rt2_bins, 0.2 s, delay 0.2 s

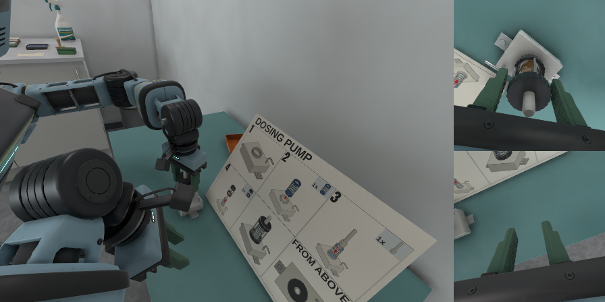R 491 -247 163, 47 1 -88, 1 -100 -1, 34. L 548 -18 84, 2 1 -100, -57 82 0, 57. Base. Camera 477 -435 515, 33 73 -60, 93 -35 9

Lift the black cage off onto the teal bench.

0 128 128 128 128 128 128 177 128 128 128 129 130 41 123 128 128 128
